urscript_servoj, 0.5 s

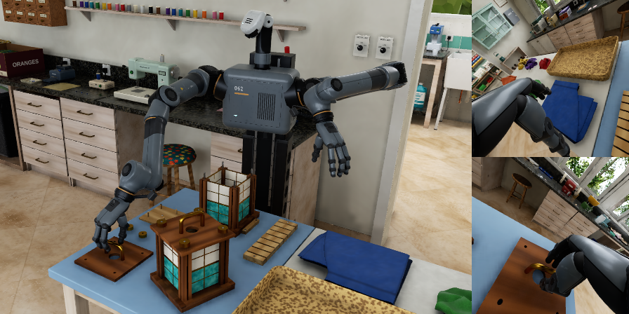R joints 85 30 -121 49 80 -37 81, 791 -232 58, -1 0 -100, 91 -41 -1, 32, tips 17 23 124, 26 71 125, 6 71 124, -13 40 66. L joints 48 110 -37 127 -104 81 -96, 451 336 281, 0 -1 -100, -71 -70 1, 96, tips 17 13 122, 29 -106 123, 6 -107 125, -18 -107 121. Torso joints 668. Base. Camera 1789 486 824, -88 -30 -37, -33 94 3
servoj([1.4808, 0.5250, -2.1178, 0.8516, 1.4018, -0.6524, 1.4120]) # right
rq_move(169) # right
set_thumb([0.017, 0.023, 0.124]) # right
set_index([0.026, 0.071, 0.125]) # right
set_middle([0.006, 0.071, 0.124]) # right
set_ring([-0.013, 0.040, 0.066]) # right
servoj([0.8306, 1.9279, -0.6470, 2.2147, -1.8177, 1.4220, -1.6734]) # left
rq_move(0) # left
set_thumb([0.017, 0.013, 0.122]) # left
set_index([0.029, -0.106, 0.123]) # left
set_middle([0.006, -0.107, 0.125]) # left
set_ring([-0.018, -0.107, 0.121]) # left
set_torso([0.668])
set_base([0.000, 0.000, 0.0000])

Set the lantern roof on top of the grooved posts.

servoj([1.4524, 0.5008, -2.1136, 0.8109, 1.3978, -0.6419, 1.4066]) # right
rq_move(218) # right
set_thumb([0.017, 0.032, 0.124]) # right
set_index([0.025, 0.062, 0.125]) # right
set_middle([0.006, 0.062, 0.124]) # right
set_base([0.000, 0.000, 0.0003])
